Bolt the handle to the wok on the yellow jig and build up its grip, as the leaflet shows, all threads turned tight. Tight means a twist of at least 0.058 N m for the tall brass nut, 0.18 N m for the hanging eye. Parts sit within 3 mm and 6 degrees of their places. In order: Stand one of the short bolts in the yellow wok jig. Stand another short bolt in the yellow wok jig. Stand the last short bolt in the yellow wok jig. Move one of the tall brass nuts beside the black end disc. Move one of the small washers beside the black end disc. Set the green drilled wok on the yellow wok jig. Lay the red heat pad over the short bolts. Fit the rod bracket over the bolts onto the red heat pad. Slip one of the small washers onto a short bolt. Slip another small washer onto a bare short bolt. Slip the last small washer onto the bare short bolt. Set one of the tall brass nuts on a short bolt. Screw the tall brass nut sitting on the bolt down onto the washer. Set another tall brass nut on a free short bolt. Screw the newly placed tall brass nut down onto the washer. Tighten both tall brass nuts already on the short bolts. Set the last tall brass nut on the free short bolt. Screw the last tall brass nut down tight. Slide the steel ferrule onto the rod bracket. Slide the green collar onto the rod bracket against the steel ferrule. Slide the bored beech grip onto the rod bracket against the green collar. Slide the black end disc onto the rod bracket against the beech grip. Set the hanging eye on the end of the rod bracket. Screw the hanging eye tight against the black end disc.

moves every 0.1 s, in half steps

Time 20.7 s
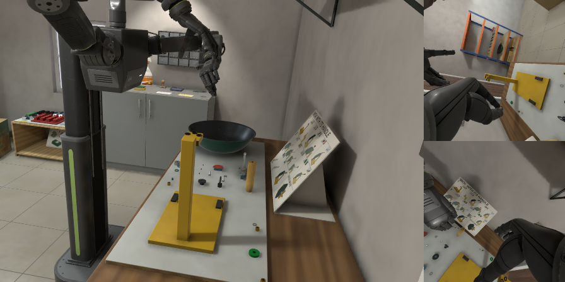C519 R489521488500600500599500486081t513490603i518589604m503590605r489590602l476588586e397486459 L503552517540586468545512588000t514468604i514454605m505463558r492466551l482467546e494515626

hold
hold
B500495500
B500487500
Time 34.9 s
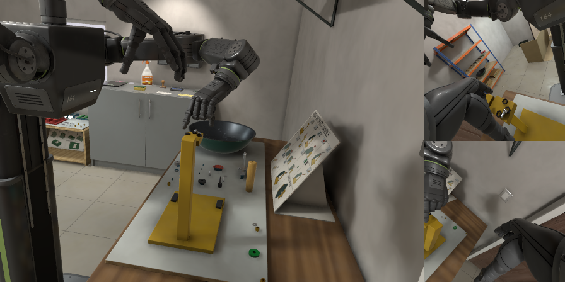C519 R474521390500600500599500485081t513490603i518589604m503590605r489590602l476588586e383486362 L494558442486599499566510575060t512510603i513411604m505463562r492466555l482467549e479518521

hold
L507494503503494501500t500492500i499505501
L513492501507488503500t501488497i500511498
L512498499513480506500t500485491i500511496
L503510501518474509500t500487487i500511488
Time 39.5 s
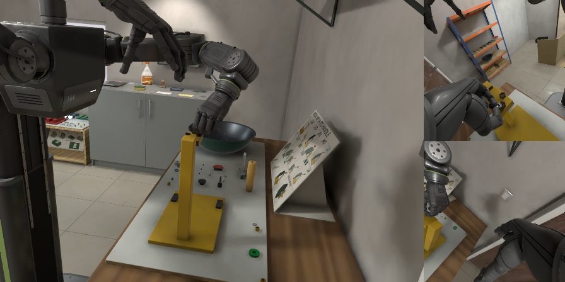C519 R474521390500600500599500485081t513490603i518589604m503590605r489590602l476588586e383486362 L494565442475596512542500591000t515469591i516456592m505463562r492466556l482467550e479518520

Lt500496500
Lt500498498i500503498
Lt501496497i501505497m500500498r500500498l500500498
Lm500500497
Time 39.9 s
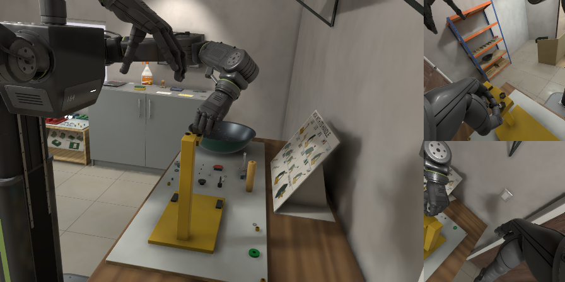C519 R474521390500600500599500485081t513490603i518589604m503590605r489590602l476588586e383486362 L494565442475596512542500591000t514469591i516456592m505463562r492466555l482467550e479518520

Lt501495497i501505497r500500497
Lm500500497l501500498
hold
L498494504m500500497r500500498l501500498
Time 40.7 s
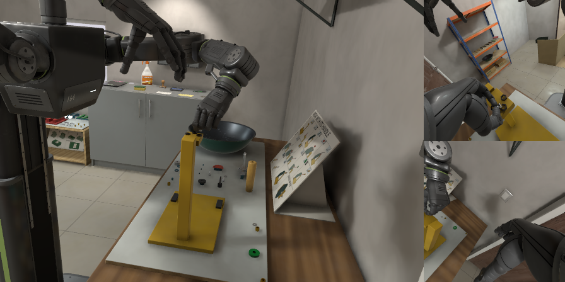C519 R474521390500600500599500485081t513490603i518589604m503590605r489590602l476588586e383486362 L494562442475596512541500591000t515469591i516456592m505463556r492466551l483467546e479517520

hold
hold
Lm500499499r500499499l500499499
hold
L497498502
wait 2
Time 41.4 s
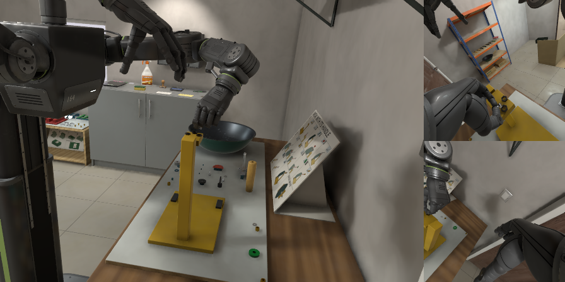C519 R474521390500600500599500485081t513490603i518589604m503590605r489590602l476588586e383486362 L494561442475596512542500591000t515469591i516456592m505462554r492465549l482466544e479517520

hold
L497498502498500494500
L495496503496500486500
L493494504491498475500
L492492506487498466500e499470546
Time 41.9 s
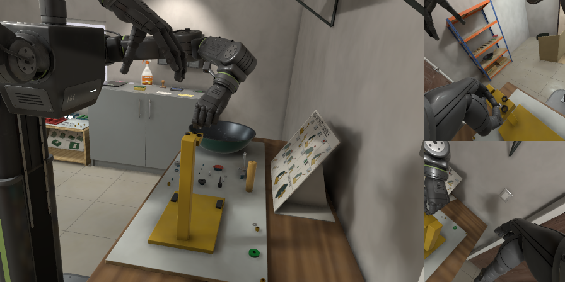C519 R474521390500600500599500485081t513490603i518589604m503590605r489590602l476588586e383486362 L494561442479597510542499591000t515469591i516456592m505462554r492465549l482466544e479515523

L490490507483498461500e497462553
L490490507482498459500
L490490507481498457500
L492492506481498457500
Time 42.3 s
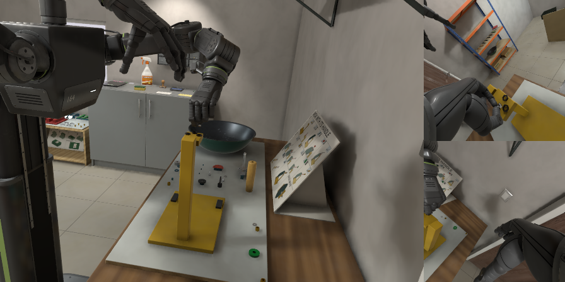C519 R474521390500600500599500485081t513490603i518589604m503590605r489590602l476588586e383486362 L494560442502600501540498592000t515469591i516456592m505462554r492465549l482466544e478509532

L492492506482500454500
L492492506483500456500
L489494505483500456500e482450527
L491494504483498456500
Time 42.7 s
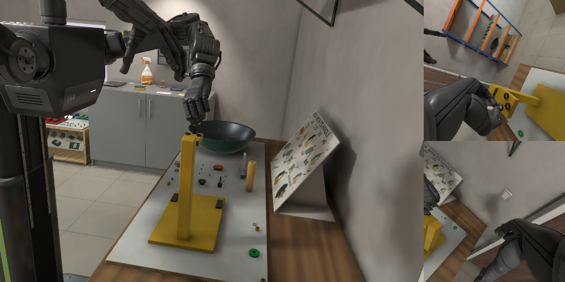C519 R474521390500600500599500485081t513490603i518589604m503590605r489590602l476588586e383487362 L494559442531595490539498592000t515469591i516456592m505462554r492465549l482466544e476502539

L491496504482498454500
L492498506483498456500
L487500506481500457500e483466507
L486502507482502459500
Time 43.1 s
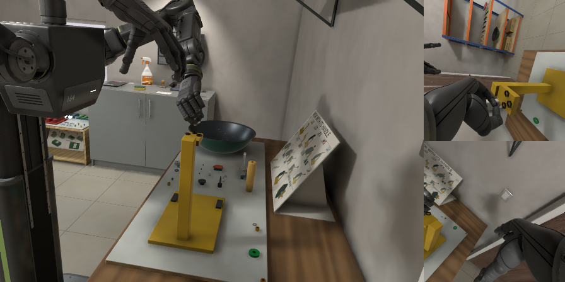C519 R474521390500600500599500485081t513490603i518589604m503590605r489590602l476588586e383487362 L493558442554582481537497593000t515469591i516456592m505462554r492465549l482466544e471491539

L489502505481500457500
L495498503482498454500
L498498504481498453500
L495498503481498453500
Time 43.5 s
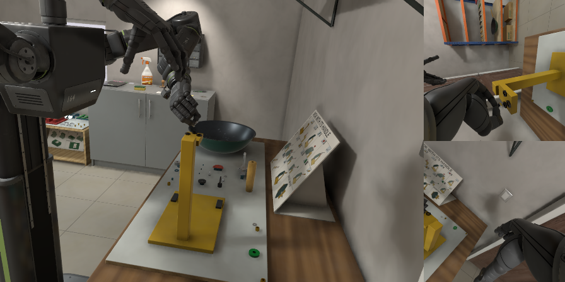C519 R474521390500600500599500485081t513490603i518589604m503590605r489590602l476588586e383486362 L493558443570567475536497593000t515469591i516456592m505462554r492465549l482466544e476504545

L494500502481498453500
L494500502480498456500
L495500503480498456500
L493502504482498454500e506576506
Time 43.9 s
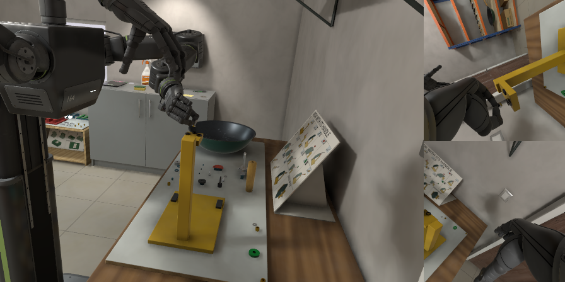C519 R474521390500600500599500485081t513490603i518589604m503590605r489590602l476588586e383487362 L492558442585543469535499594000t515469591i516456592m505462554r492465549l482466544e478518548

L496502505482498454500e504570502
L495504503482498454500
L497504502483500456500
L495504503484500458500
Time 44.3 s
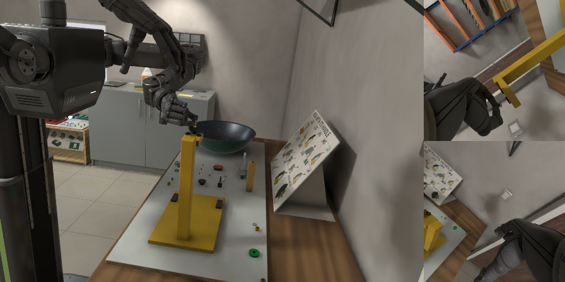C519 R474521390500600500599500486081t513490603i518589604m503590605r489590602l476588586e383487362 L492557442593513467533500594000t515469591i516456592m505462554r492465549l482466544e479530548

L497510502488500467500
L497516502490498478500
L497514502
hold
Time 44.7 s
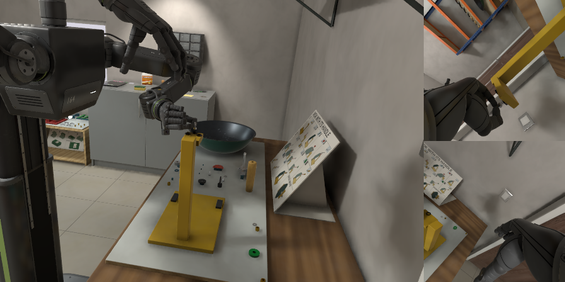C519 R474521390500600500599500485081t513490603i518589604m503590605r489590602l476588586e383487362 L492559443594497467533501594000t515469591i516456592m505462554r492465549l482466544e478539548

hold
hold
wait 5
L499502503503502498500
L501506504506502498500
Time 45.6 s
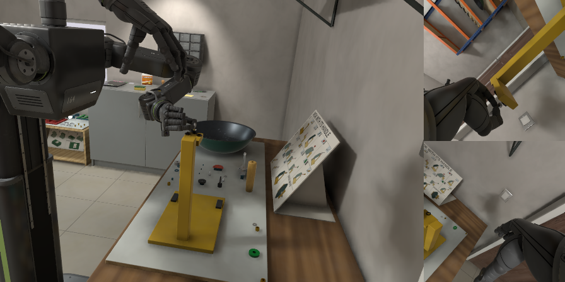C519 R474521390500600500599500485081t513490603i518589604m503590605r489590602l476588586e383487362 L492560443594496467533501594000t515469591i516456592m505462554r492465549l482466544e478539548

L501508504e501488497
L499506503e499496496
L498504501500494500500e501504490
L498504501500490500500e502508489
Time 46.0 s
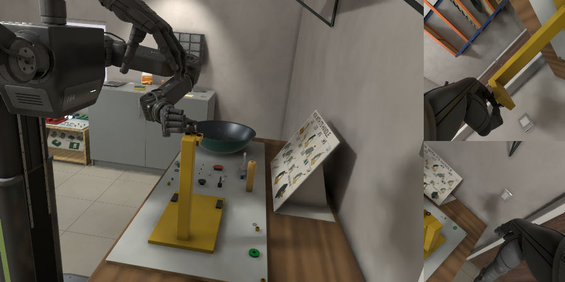C519 R474521390500600500599500485081t513490603i518589604m503590605r489590602l476588586e383486362 L492561443594496467533498594000t515469591i516456592m505462554r492465549l482466544e478538548

L498502501500502500500
L498502504500514500500
L499500506500512500500
L498500504500500500500
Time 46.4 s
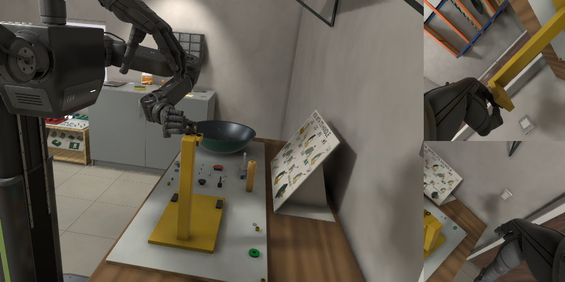C519 R474521390500600500599500485081t513490603i518589604m503590605r489590602l476588586e383487362 L492561443593496464536498593000t515469591i516456592m505462554r492465549l482466544e477538549

hold
hold
hold
hold
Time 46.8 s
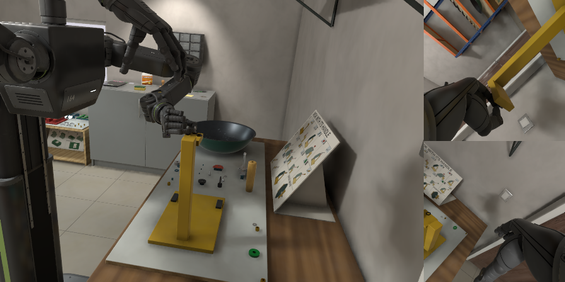C519 R474521390500600500599500485081t513490603i518589604m503590605r489590602l476588586e383487362 L492562442594496466534498594000t515469591i516456592m505462554r492465549l482466544e478539548

hold
hold
hold
Lt500496498i501504499
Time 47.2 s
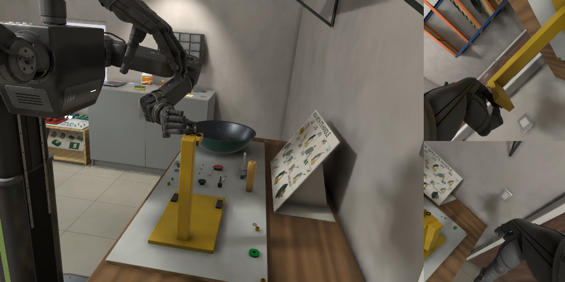C519 R474521390500600500599500485081t513490603i518589604m503590605r489590602l476588586e383487362 L492562443594497466534498594000t515469591i516456592m505462554r492465549l482466544e478539548

Lt500499499i500501499
Lt500501500i500499500
Lt500502500
Lt500503500i500497500
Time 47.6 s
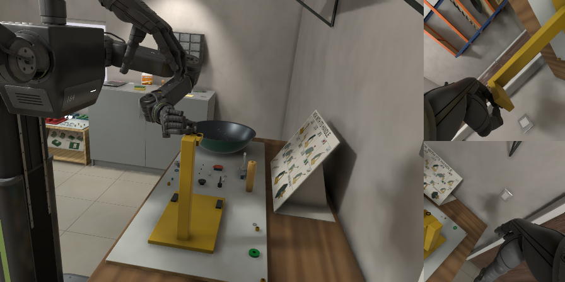C519 R474521390500600500599500485081t513490603i518589604m503590605r489590602l476588586e383487362 L492562443594497466534498594000t515470591i516456592m505462554r492465549l482466544e478539548

Lt500506500i499492500m500501503r500500502l500501502
Lt500504500i499492500m500500505l500502502
Lt500502500m500500505r500501505l500501504
Lm500500505
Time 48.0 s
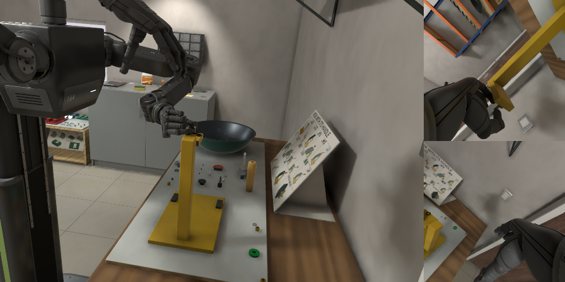C519 R474521390500600500599500485081t513490603i518589604m503590605r489590602l476588586e383487362 L492561443594497466534498594007t515474591i515448592m505463559r492466552l482467547e478539548

Lm500501504r500501504l500500502
Ll500500501
Ll500500501
Ll500500502
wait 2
L499482503
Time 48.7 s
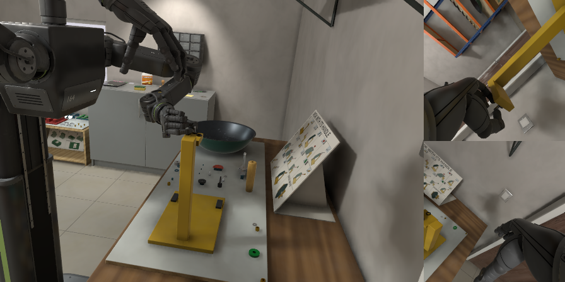C519 R474521390500600500599500485081t513490603i518589604m503590605r489590602l476588586e383487362 L492561443594497466534498594006t515474591i515447592m505464562r492466555l482467550e478539548

L498466504
L498456504e503466498
L498458504e503464498
L498470501e502476496
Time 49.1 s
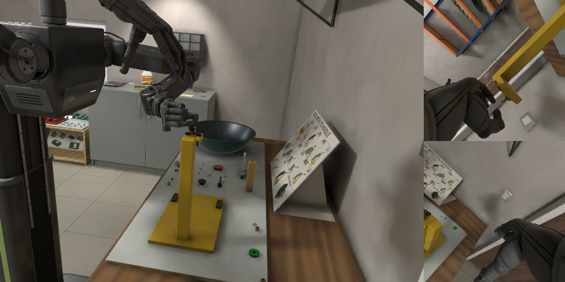C519 R474521390500600500599500485081t513490603i518589604m503590605r489590602l476588586e383487362 L492557443594497466534498594006t515474591i515447592m505464562r492466555l482467550e478534548

hold
hold
hold
hold
Lt500500501i499499502
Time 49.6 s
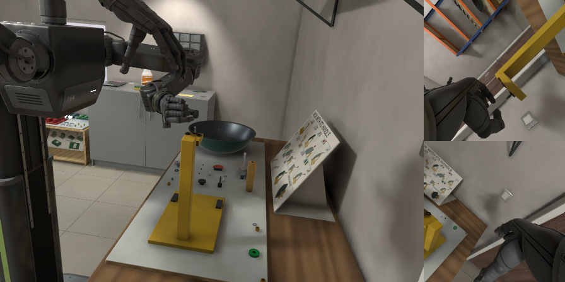C519 R474521390500600500599500485081t513490603i518589604m503590605r489590602l476588586e383486362 L492554442594496466534498594006t515474591i515447592m505464562r492466555l482467550e478533548

Lt500506507i498492508
Lt500519513i498478513
Lt500527512i498470510
Lt499529505i500474503
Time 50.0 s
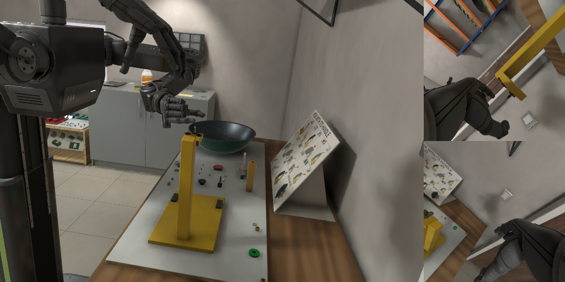C519 R474521390500600500599500485081t513490603i518589604m503590605r489590602l476588586e383486362 L492554442594496466534498594041t515496604i512420606m505464562r492466555l482467550e478533548

Lt498520500i501485498
hold
hold
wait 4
L504492521499498506500t500493501i499503500
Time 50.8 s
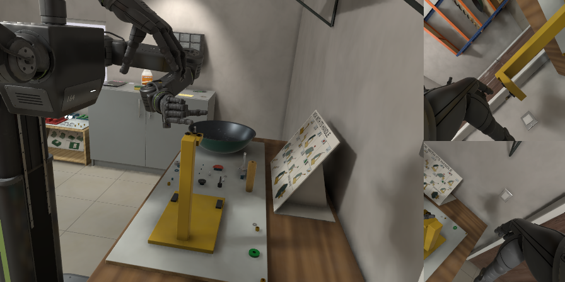C519 R474521390500600500599500485081t513490603i518589604m503590605r489590602l476588586e383486362 L492554443594497466534498594059t513511603i513414605m505464562r492466555l482467550e478533548

L512484540499496513500t500487501i499509500
L525472570498494523500t500485501i500511500
Re504498502 L532462592498492533500t500487500e468448596
L537460610497488538500t500488500i500508499e454438608
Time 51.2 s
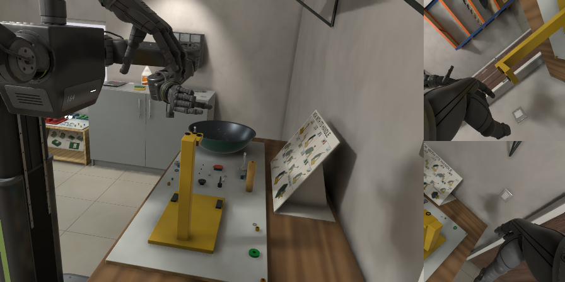C519 R474521390500600500599500485081t513490603i518589604m503590605r489590602l476588586e383486362 L496551452595507469531502595038t513496605i513426605m505464562r492466555l482467550e475528559

L535466618497486543500t500487500i500511500
L529486620497486543500t500488500i500512500
L518508618498486544500t500491500i500512500
L506536614497484543500t500492500i500511500
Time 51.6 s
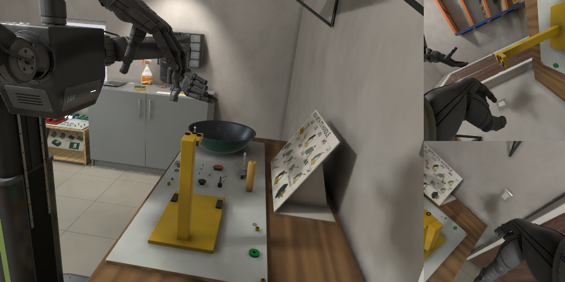C519 R474521390500600500599500485081t513490603i518589604m503590605r489590602l476588586e383487362 L502549474591533477521511597016t513481605i513440605m505464562r492466555l482467550e465520578

L499556611499482542500t500500499i500503500
L493572608499482542500t500494499i501507499m500500498r500500499l501500499e428510569
L492578604501482540500t500498500i500503500m500500501r500500501l501500500
L493586598499484539500m500500501
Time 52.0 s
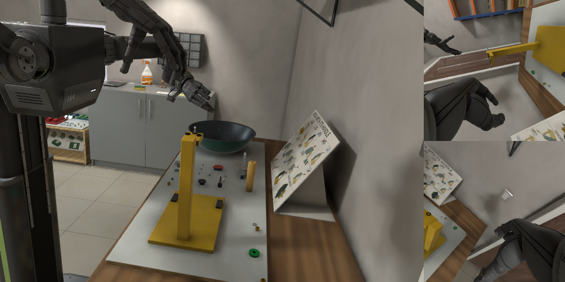C519 R474521391500600500599500485081t513490603i518589604m503590605r489590602l476588586e383486362 L501562493583554486507515599009t513477604i513447605m506464562r492466555l482467549e452522591

L496592592500484536500t500501500l500500501
L502600585501486533500t500495499i500506499m500500499r500500499l500500499
L506606578500486529500t500499500i499500500m499500500r499500500l500500501
L509612571501488526500t500498500i500502499l500499500
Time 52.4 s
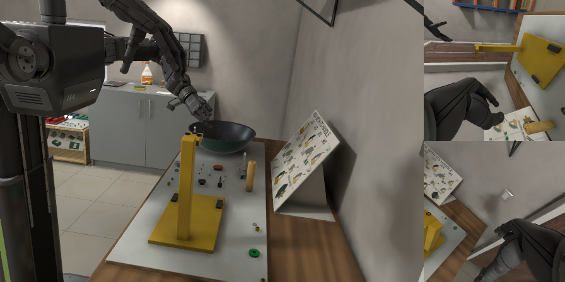C519 R474521391500600500599500485081t513490603i518589604m503590605r489590602l476588586e383486362 L501577506573567491497515599005t513474604i513450605m505464562r492466555l482467549e443526598

L510614565501488526500t500501501i500497501m500500501l500500501
L510614565501488526500i500498500
L512614564501488523500
L513614566501488523500
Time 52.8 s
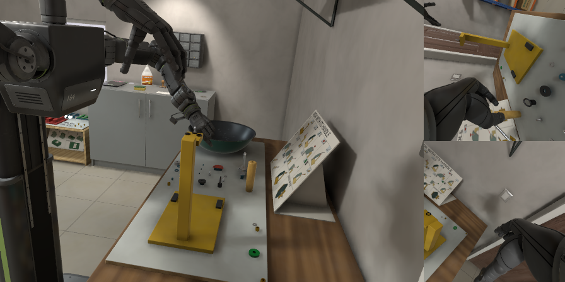C519 R474521391500600500599500485081t513490603i518589604m503590605r489590602l476588586e383486362 L503600518562579496487514598007t513475605i513447605m505464563r491466556l482467550e441531599

L512614564501490523500
L509608557500490522500
L506598544501492516500
L503580529
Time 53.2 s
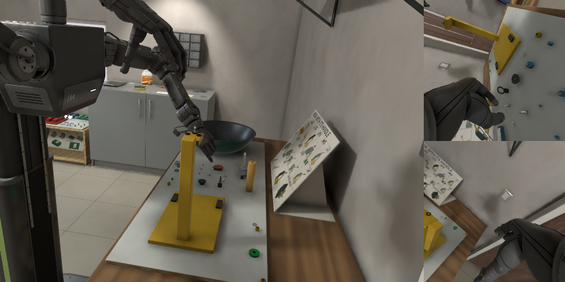C519 R474521391500600500599500485081t513490603i518589604m503590605r489590602l476588586e383486362 L505618527552585500481512597007t513475605i513447605m505464563r491466556l482467550e442538598

L500560514501498504500
L499536506
hold
hold
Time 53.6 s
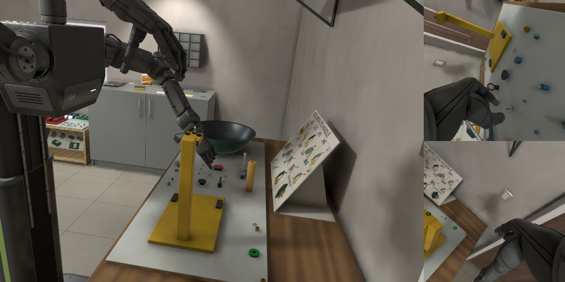C519 R474521391500600500599500485081t513490603i518589604m503590605r489590602l476588586e383486362 L505624529551586500480512597007t513475605i513447605m505464563r491466556l482467550e442543596

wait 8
L499498498
hold
hold
hold
L497512499
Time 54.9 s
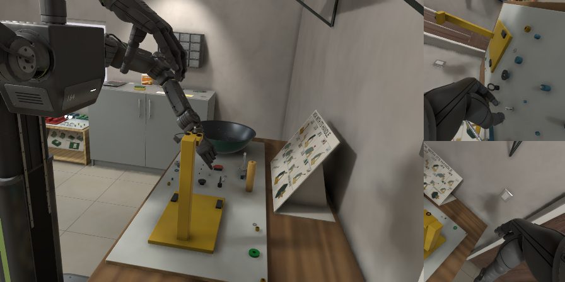C519 R474521391500600500599500485081t513490603i518589604m503590605r489590602l476588586e383486362 L505624528551586500480512597007t513475605i513447605m505464563r491466556l482467550e442543596

L498524497500498500500
L496532498
L497530499
L497520499
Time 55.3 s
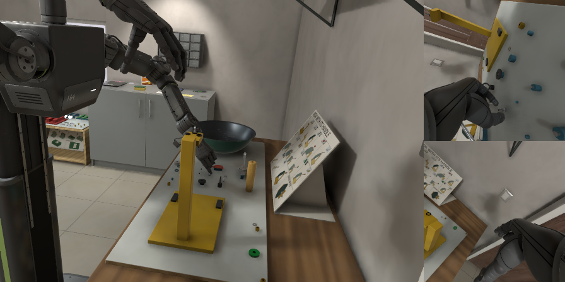C519 R474521391500600500599500485081t513490603i518589604m503590605r489590602l476588586e383486362 L505629528551586500479512597007t513475605i513447605m505464563r491466556l482467550e441547595

hold
hold
hold
Lt500496500i500502500
Lt500494500i500504501
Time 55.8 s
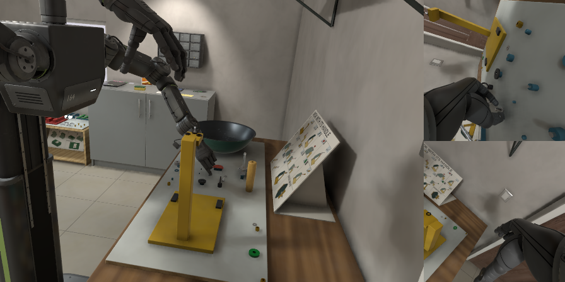C519 R474521391500600500599500485081t513490603i518589604m503590605r489590602l476588586e383486362 L505630528551586500479512597007t513475605i513447605m505464563r491466556l482467550e441548595

Lt500494500
Lt500494500i501505500
Lt500495500i501507500
Lt500494499i501507499
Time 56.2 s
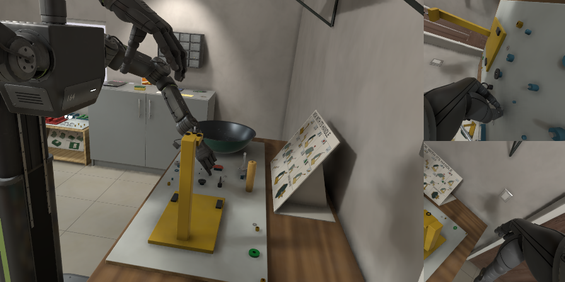C519 R474521391500600500599500485081t513490603i518589604m503590605r489590602l476588586e383486362 L505630528551586500479512597000t513468605i514452606m505464563r491466556l482467550e441548595

Lt500497499i500504499
Lt500495498i500505498m500500498r500500498l500500498
Lm500500497
Lt501493498i501506498r500500497
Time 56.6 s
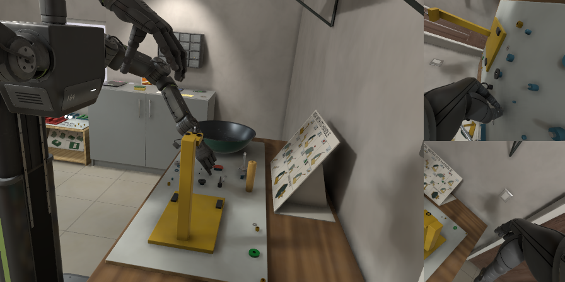C519 R474521391500600500599500485081t513490603i518589604m503590605r489590602l476588586e383486362 L505630528551586500479512597000t513467605i514454606m505464561r491466554l482467549e441548595

Lm500500497l501500498
hold
Lm500500498r500499498
L497488499
L497470499
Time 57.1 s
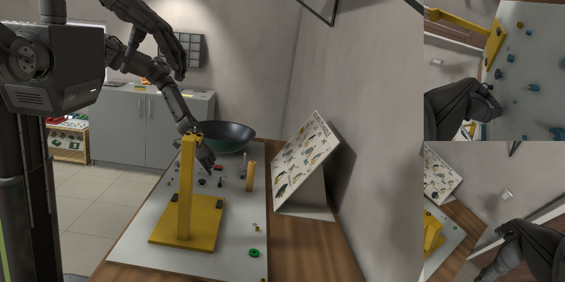C519 R474521391500600500599500485081t513490603i518589604m503590605r489590602l476588586e383486362 L505629528551586500479512597000t513467605i514454606m505464558r491466552l482467547e441548595

L493448486l500499499
L483430463
L471420438e522452500
L461416420e526462492
